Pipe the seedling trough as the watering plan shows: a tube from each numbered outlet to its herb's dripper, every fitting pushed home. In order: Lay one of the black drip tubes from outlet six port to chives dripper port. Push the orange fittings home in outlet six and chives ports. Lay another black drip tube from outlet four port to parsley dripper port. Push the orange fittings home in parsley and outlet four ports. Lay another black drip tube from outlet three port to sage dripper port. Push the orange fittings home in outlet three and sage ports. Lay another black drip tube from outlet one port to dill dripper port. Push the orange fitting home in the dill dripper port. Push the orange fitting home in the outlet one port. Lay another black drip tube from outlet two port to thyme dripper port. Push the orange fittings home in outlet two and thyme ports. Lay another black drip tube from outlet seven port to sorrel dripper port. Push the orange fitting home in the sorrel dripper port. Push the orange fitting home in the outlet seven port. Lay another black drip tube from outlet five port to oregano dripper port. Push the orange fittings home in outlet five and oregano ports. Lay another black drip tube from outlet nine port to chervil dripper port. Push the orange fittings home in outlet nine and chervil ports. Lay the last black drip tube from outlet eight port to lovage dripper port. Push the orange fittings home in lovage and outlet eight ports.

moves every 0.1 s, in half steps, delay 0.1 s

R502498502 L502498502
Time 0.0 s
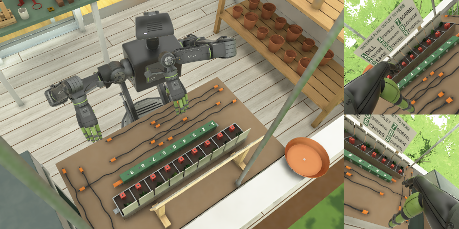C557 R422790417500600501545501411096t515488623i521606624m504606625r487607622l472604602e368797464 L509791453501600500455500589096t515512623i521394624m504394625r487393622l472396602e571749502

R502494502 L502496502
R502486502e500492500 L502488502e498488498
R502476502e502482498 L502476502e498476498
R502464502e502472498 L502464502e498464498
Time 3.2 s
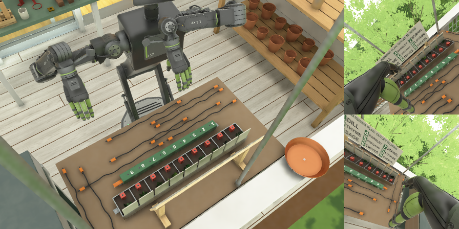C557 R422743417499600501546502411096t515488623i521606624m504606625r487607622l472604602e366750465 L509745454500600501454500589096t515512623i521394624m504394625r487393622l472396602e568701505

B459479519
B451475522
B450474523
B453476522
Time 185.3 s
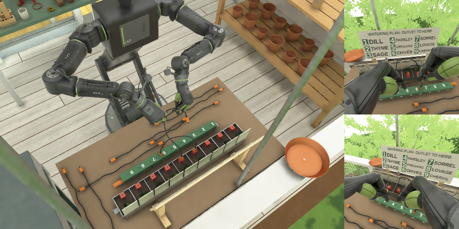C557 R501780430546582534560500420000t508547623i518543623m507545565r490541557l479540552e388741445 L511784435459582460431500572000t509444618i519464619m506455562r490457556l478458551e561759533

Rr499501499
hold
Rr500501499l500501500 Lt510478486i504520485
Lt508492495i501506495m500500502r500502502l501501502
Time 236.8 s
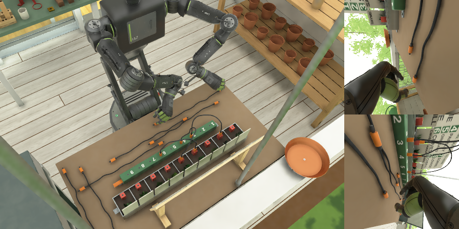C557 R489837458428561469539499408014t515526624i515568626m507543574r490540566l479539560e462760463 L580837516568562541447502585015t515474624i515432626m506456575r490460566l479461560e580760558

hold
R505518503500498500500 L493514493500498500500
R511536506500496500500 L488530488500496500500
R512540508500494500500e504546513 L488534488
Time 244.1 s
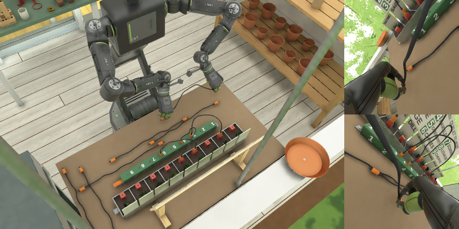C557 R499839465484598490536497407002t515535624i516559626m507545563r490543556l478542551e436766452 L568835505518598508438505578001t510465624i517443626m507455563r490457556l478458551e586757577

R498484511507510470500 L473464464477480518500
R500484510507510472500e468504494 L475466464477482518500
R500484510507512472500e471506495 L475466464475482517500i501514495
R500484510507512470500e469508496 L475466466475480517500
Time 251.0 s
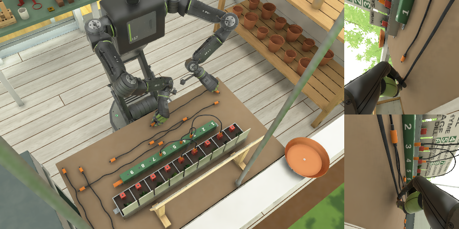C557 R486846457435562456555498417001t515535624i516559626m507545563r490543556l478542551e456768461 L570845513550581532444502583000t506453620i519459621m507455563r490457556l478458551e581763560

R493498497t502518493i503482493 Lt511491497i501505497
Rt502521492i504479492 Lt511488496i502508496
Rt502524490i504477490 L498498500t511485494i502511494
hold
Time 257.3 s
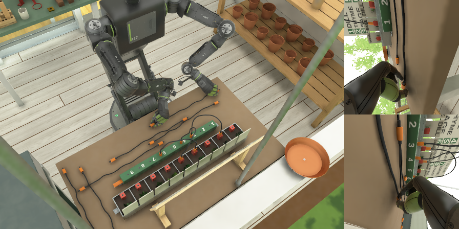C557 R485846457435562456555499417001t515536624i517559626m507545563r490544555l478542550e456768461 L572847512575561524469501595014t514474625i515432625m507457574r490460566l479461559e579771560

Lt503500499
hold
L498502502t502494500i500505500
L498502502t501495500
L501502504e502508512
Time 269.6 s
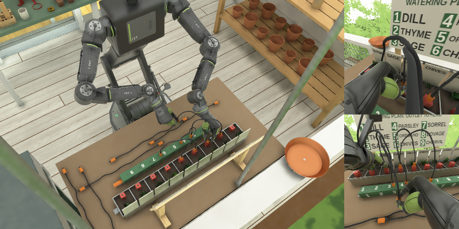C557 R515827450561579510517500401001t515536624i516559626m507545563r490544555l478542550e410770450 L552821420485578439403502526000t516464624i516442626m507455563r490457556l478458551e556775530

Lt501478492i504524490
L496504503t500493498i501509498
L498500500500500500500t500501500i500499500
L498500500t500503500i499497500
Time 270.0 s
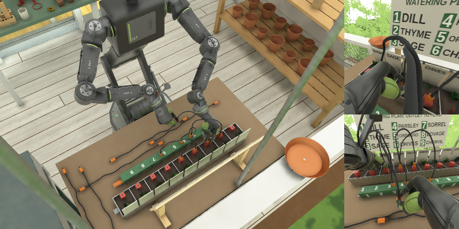C557 R515827450561579510517500401001t515536624i516559626m507545563r490544555l478542550e410770450 L552821420485578439403502526001t516464624i516440627m507455563r490457556l478458551e556775530

L498500502502500500500t501505500i500496499
L500496502514500497500t500510500i499492498m500502504r500502504l500502504
L502490500526500495500t499507500m500501504l500501503
L502488500530500495500t499504500i499496499m499500506r500502507l501502506
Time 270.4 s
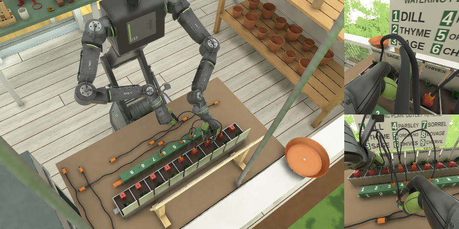C557 R515827450561579510517500401001t515536624i516559626m507545563r490544555l478542550e410770450 L552822420486582445404502526011t516471624i515435625m507456565r490458558l478459553e554773527

L500492500528500497500t499500500i500500501m500500503r500500504
L500494502518500499500m500500503r500500502l500500503
Li500502500m500500502r500500502l500500502
Lm500500502r500500502
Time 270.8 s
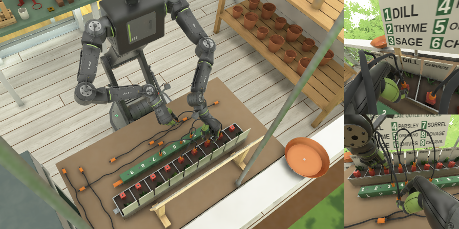C557 R515827450561579510517500401001t515536624i516559626m507545563r490544555l478542550e410770450 L552821420488590459404500527014t515473624i515432626m507456569r490459563l479461557e549770523

Lm500500502
Lm500500502r500500502l501500501
Lm500500502
L500498502501500506500m499500502r500501501
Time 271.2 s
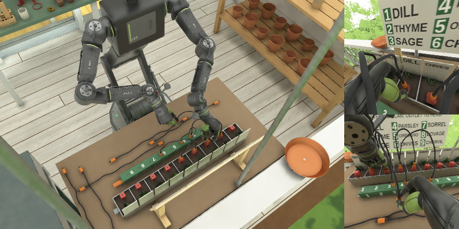C557 R515827450561579510517500401001t515536624i516559626m507545563r490544555l478542550e410770450 L553821420488590459404500526013t515473624i515433625m507456572r490459565l479461559e549770523

L504496499503500518500m499500502
L504496499504500520500
Rt501513496 L502496502502500512500m500500502
hold
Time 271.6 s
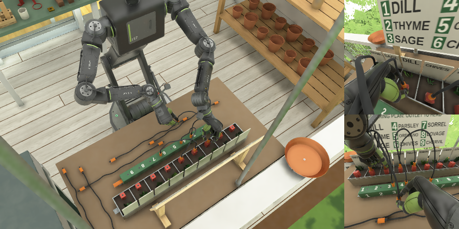C557 R515827450561579510517500401001t515536624i516559626m507545563r490544555l478542550e410770450 L553821419479590461404489526013t515473624i515433625m506456573r490460566l479461559e549769522

hold
hold
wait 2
L503496506
hold
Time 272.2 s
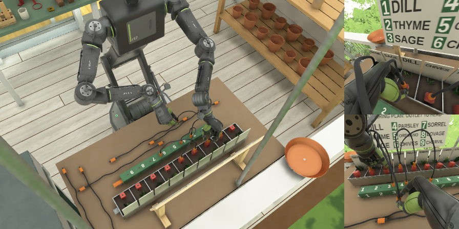C557 R515827450561579510517500401001t515535624i516558626m507545563r490544555l478542550e410770450 L553820419478590461404488526013t515473624i515433625m506456574r490460566l479461559e549769522

hold
hold
L501498504500500502500t500496500i500505500
L501498504503500504500
Lt500496500i500505500
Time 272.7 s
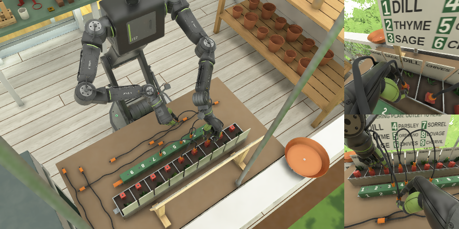C557 R515827450561579510517500401001t515535624i516558626m507545563r490544555l478542550e410770450 L553820419478590461404488526012t515472624i515434625m506456574r490460566l479461559e549769522

Lt500497500i501505500
Lt500497500i501505500
Lt500497500i501505500
Lt500496500i500501500
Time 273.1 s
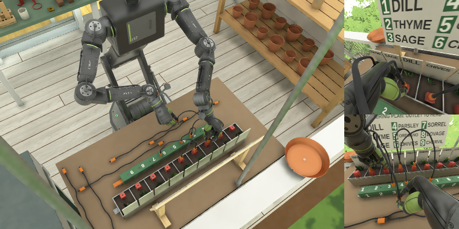C557 R515827450561579510517500401001t515535624i516558626m507545563r490544555l478542550e410770450 L553820420477590462404486526004t515468624i516441626m506456575r490460566l479461559e549769522

L500498502t501487496i502514495m500500498r500500499l500500499
L500500502t503472488i505528486m500500497r500500497l500500498
L501502504t505462479i508538476m500500497l500500497
L501504504i508537477m500500497r500500497
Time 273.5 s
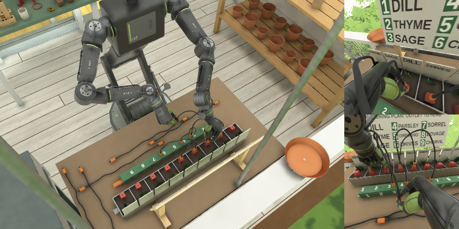C557 R515827450561579510517500401001t515535624i516558626m507545563r490544555l478542550e410770450 L553821419477590462404486526000t515465624i516443625m506456572r490460564l479461558e549769522

L499506504500500498500t505463480i508538477m500500497r500500497l501499498
L493508505496500487500m500500497l501499498
L489510506493500475500m500500497r500500497l501499498
L491510506496500480500e496500499
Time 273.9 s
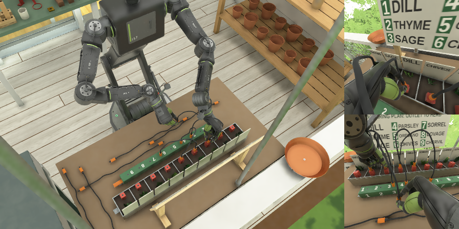C557 R515827450561579510517500401001t515535624i516558626m507545563r490544555l478542550e410770450 L553821419481590461404491526000t516464623i516443625m506456569r490460561l479460555e549770522

L494510503m500500497r500499497l500500498
hold
Li508539476m500500497r500499498l500500498
hold
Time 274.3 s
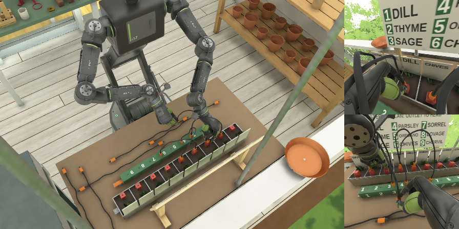C557 R515827450561579510517500401001t515535624i516558626m507545563r490544555l478542550e410770450 L552821420489590459404500526000t516464623i516442625m506456566r490459558l479460553e549769522

L496514503m500500497r499499499l500499499
L496524503
L495530505
Li508538476m500499499r500499499l500499499
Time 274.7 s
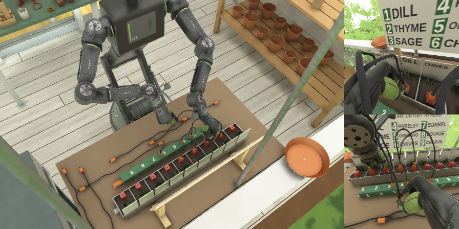C557 R515827450561579510517500401001t515535624i516558626m507545563r490544555l478542550e410770450 L552821419489590458404501526000t516464623i516442625m506456563r490458557l478459552e548769522

L496522503
hold
hold
L496510503500500500500t502479491i504523490
L496502503t500498499i500502499
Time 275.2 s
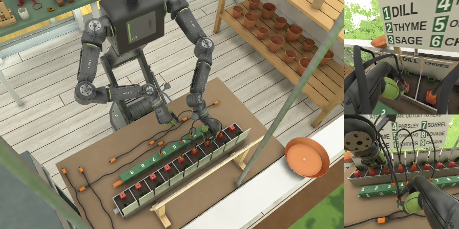C557 R515827450561579510517500401001t515535624i516558626m507545563r490544555l478542550e410770450 L552822420489590458404501526000t516464623i516442625m506455562r490458556l478458551e548770522

L498502502t500502500i500498500
Lt500504500i500496500
Lt501506500i500494500m500500502r500501502l500501501
L499496506t500506501i499494500m500500504r500501504l501502505
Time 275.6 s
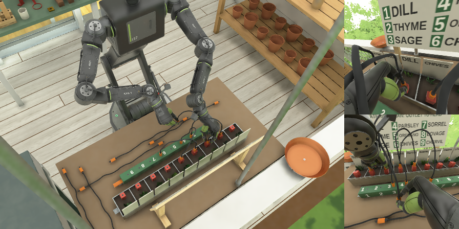C557 R515827450561579511517500401001t515535624i516558626m507545563r490544555l478542550e410770450 L552823419489590458404501526004t515466623i516439625m506455562r490458556l478458551e548770522

L501490516t500504501i499497500m500501508l500501503
L505484528498500500500m500501504r500501507l501502505
L497478549490500502500m500502505r500501505l500500503
Rt502514495 L487472572481500506500m500501504r500501505l500500503
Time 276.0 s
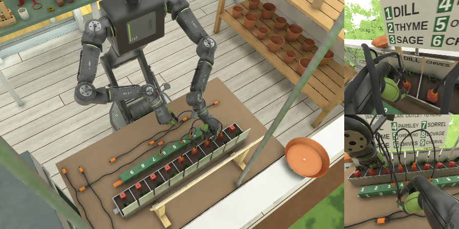C557 R515827450561579510517500401001t515535624i516558626m507545563r490544555l478542550e410770450 L552821423489590457404501526012t515472624i515434625m507456569r490459562l478460556e556770528

L477470586479500506500m500500505r500500502l500500502e573506574
L472468593483500505500m500500502r500500502e562500570
L473470594489502504500m500499502r500500501e551500566
L478472593489502506500l501500501e545502569
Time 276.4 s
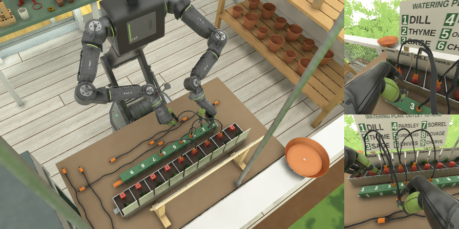C557 R515827450561579511517500401001t515536624i516559626m507545563r490544555l478542550e410770450 L548815439487583446403501526011t515472624i515434625m507457573r490460566l478460558e567771540

R507498505500502500500 L493478587487506508500
R516496509500504500500 L512486577485516509500l500501501
R525494514500504500500 L528494566482522511500
R527494515500504500500e536500499 L539496560482526513500
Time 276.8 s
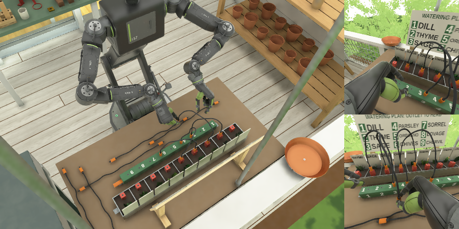C557 R517827451561579510516500401001t515536624i516559626m507545563r490544555l478542550e412771450 L547811457479576439405499532012t516472624i515434625m507456574r490460566l479461559e578772558

R527494513500506500500 L545500559482528513500
R526494511500506500500 L547500556480528514500e519478614
R529494513500504500500 L546500551480528512500
R528494509500504500500 L544504543482526511500
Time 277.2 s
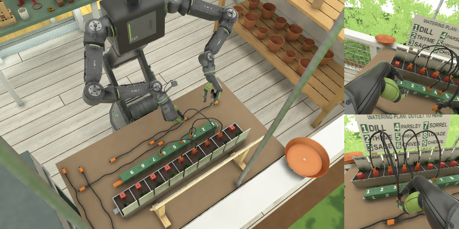C557 R523826453561579508512500401001t515536624i516559626m507545563r490544555l478542550e420771450 L556810470459564435413496550012t516472624i515435625m507456574r490460566l478461560e584769583

R538496507500506500500 L543508527482526513500
R554496504500506500500 L542512507482526513500
R573496499500506500500e576500517 L539518481482524511500
R588496492498506500500e590498524 L537524457484522511500
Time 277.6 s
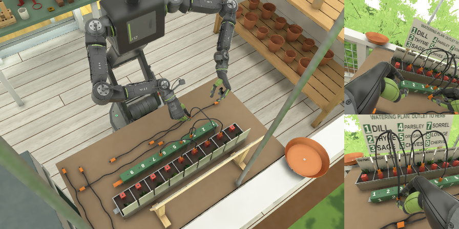C557 R532825455561579505508500400001t515536624i516559626m507545563r490544555l478542550e430773452 L565812475441551437425496566012t516472624i515435625m507456574r490460566l478461560e584766595

R590500490498506500500t503515495i503485494e587502531 L526524444485520509500
R581506489500506498500t503518494i503482493e577506535 L514518443487516506500
R563516490t503521492i503479491 L495512448493510505500
R541528492t503524491i503477490 L478502455
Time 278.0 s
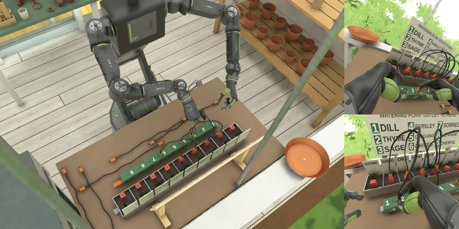C557 R552826452561579502504500400001t515536624i517558626m507545563r490544555l478542550e448773458 L572817464429539442437500577012t516472624i515435625m507456574r490460566l478461560e584767580

R520522496t503526488i505474488 L476496470
R506510499t504529487i506472486 L486498488
Rt503524489i502475488 L496498499
Rt503516494i502483493
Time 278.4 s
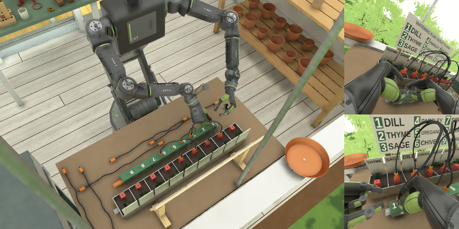C557 R559831451562579502503500400000t514537624i516558626m507545563r490544555l478542550e454776463 L568818457427538443438500578012t516472624i515435625m507456574r490460566l478461560e583769573

Rt503512496i502487495
hold
R496496501i502486495
R494496501 L493496497
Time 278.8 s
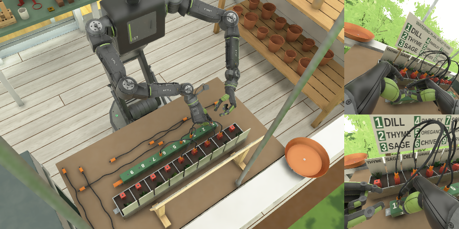C557 R559831451562579502503500400001t516536624i516559626m507545563r490544555l478542550e454776463 L569818457428538442438500578012t516472624i515435625m507456574r490460566l478461560e583769573

L491496498
R496496499
hold
hold
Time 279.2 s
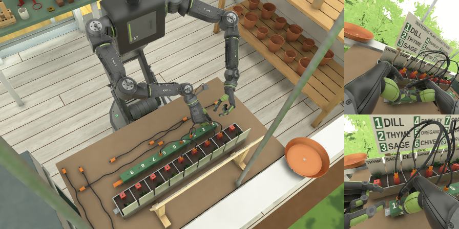C557 R558831451562579502503500400001t516536624i516559626m507545563r490544555l478542550e454776462 L568817457428538442438500578012t516472624i515435625m507456574r490460566l478461560e583769573

L498500500500502498500i500501500
R498496500500490500500 L499508494503510493500t499495500i500505500
R498496498500480500500 L500516488506520489500
R497496494500476500500 L501522486509526484500i501505500
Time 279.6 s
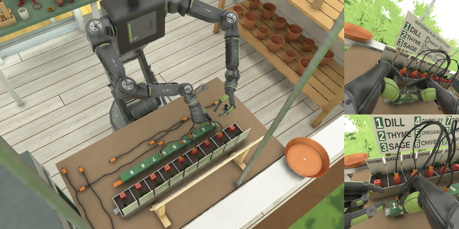C557 R559831451562579505508500400001t516536624i516559626m507545563r490544555l478542550e452776461 L568819456426541447442501581008t515470624i515437626m507456574r490460566l478461560e582767568

R497496496500476500500t500514495 L501522486509526484500t500496500i501505500
R497494496500476500500e488484488 L502520487509526484500t500496500i500505500
R498494498500476500500 L502520489509524484500t500496500
R498494498500482500500 L496516491506518489500t500497499i500504499
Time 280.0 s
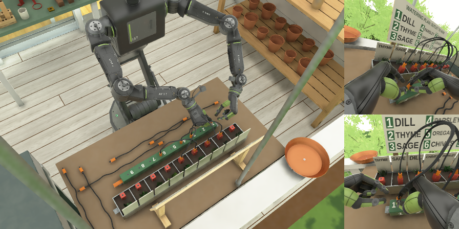C557 R559831451560579515524500403001t515536624i516559626m507545563r490544555l478542550e449774459 L569824454423552463457501590001t515466624i516442626m507456574r490460566l478461560e580764558

R496498501500488500500 L488514490505512493500t501489497i502512496m500500498r500500498l501499498
L482512493t501498499i501504499m499500500r500500499l501500500
L480508493500502498500t501493498i501507498m500500498r500499498l501499499
R498496500 L486504499t500502501i499496501m500500501r500500501l500500501
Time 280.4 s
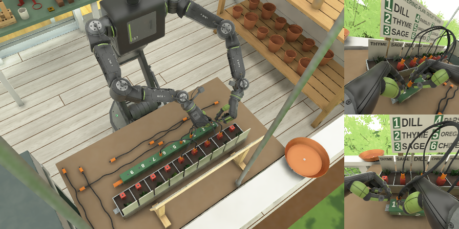C557 R558830451558579521534500406001t515536624i516559626m507545563r490544555l478542550e448772458 L567829452423557473466500594000t515461623i517448624m506456573r490460565l479461559e576765550

hold
hold
L498496500
L496496501
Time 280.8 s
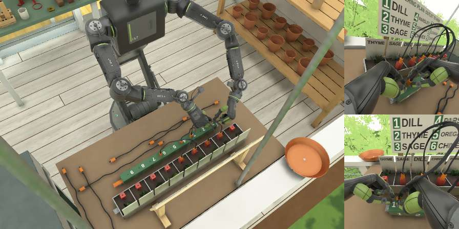C557 R559830451558579521534500406001t515536624i516559626m507545563r490544555l478542550e448772458 L566829451423558472467500594000t515462624i516445625m506456574r490460566l479461559e576765550

L491494504
L485492507
L485492505
L488494500
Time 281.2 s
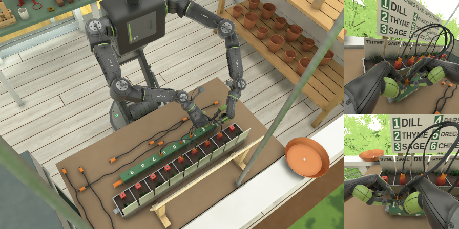C557 R559830451558579521534500406001t515536624i516559626m507545563r490544555l478542550e448772458 L564828452423558472466500594000t515462624i516445625m506456574r490460566l479461559e577764552

L489496498
L487498498
L489498498
Rt503516494i503483494
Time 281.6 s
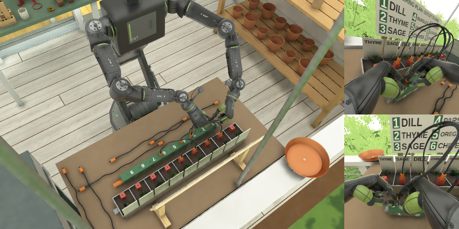C557 R558830450558579521533500406001t514536624i516559626m507545563r490544555l478542550e448772458 L563828452423558472466500594000t515462624i516444625m506456574r490460566l479461559e577764552

Rt503519493i503481493
Rt504522491i504478491 Li500499500
Rt504526489i505474488
Rt505528487i506471486 L490496500
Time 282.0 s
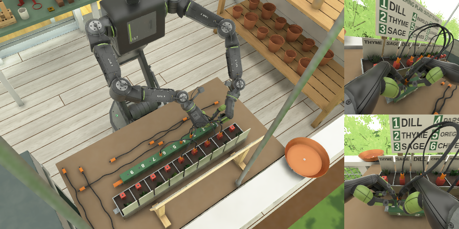C557 R558830450558579520533500406000t513537624i516558626m507545563r490544555l478542550e448772458 L563828452423558472466500594000t515462624i516444625m506456574r490460566l479461559e577764551

L487496498i500499501
L486496499
Rt507527488 L486498499
L486496499
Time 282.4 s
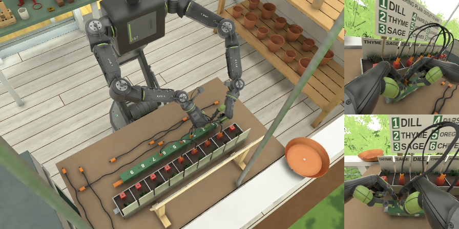C557 R558830450558579520533500406000t512537623i516558626m507545563r490544555l478542550e448772458 L562828452424558472466500594000t515462624i516444626m506456574r490460566l479461559e577764552

hold
hold
hold
L492498499
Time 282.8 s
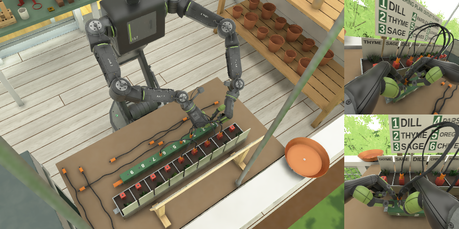C557 R558830450558579520533500406000t512537623i516558626m507545563r490544555l478542550e448772458 L562828452424558472466500594000t515462624i516444626m506456574r490460566l479461559e577764552

L494500501i500500499
L494500501
hold
Rt508527487
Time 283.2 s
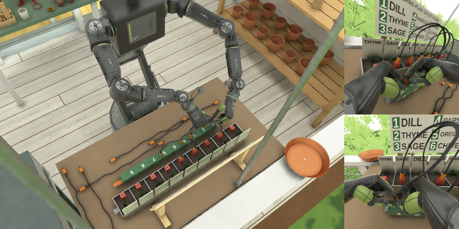C557 R558830450558579520533500406000t513537623i516558626m507545563r490544555l478542550e448772458 L563829452423558472466500594000t515462624i516444625m506456574r490460566l479461559e577764552

Li500500501
hold
R501502508 L492502503500502502500
R502506512500500500500 L493508507
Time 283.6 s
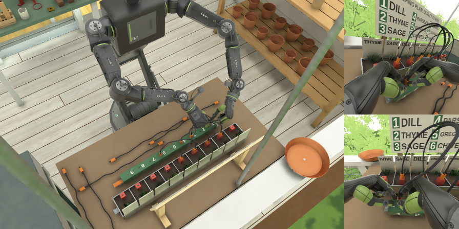C557 R558831451558579520533500406000t513537623i516559626m507545563r490544555l478542550e448772458 L563829452423557472466500594000t515462624i516444626m506456574r490460566l479461559e577764552

R502506510 L493508505
R501504506 L492506501
R501504504 L490506500
R499504504 L490506500
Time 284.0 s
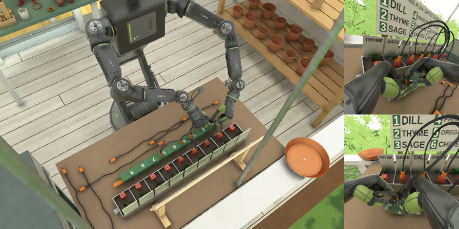C557 R558832451557579520533500406000t513537623i516559626m507545563r490544555l478542550e448773458 L563830452423557472466500594000t515462624i516445626m506456574r490460566l479461559e577765552

hold
R501498504t508527488i506472486 Li500499500
hold
hold
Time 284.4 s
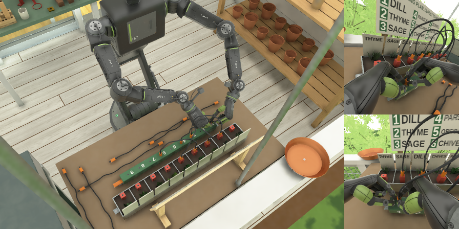C557 R558833451557579520533500406000t514537623i516558626m507545563r490544555l478542550e448774458 L563831452423557472466500594000t515462624i516444626m506456574r490460566l479461559e576766551

Li500499500
hold
hold
hold
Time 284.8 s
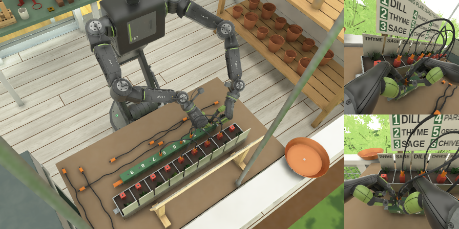C557 R558833451557579520533500406000t515537623i516558626m507545563r490544555l478542550e448774458 L563831452423557472466500594000t515462624i516444625m506456574r490460566l479461559e576766551

R501500506 L492502501
R501502506
L490502502
hold
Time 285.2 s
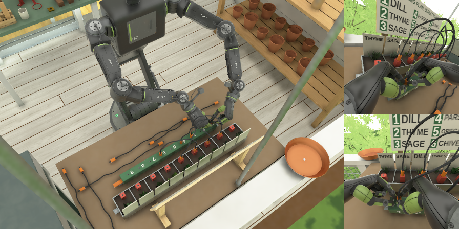C557 R558833451558579520533500406000t515537624i516558625m507545563r490544555l478542550e448774459 L563831452423557472466500594000t515462624i516444625m506456574r490460566l479461559e576766551

hold
R501504506
R501508506
Li500501500
hold
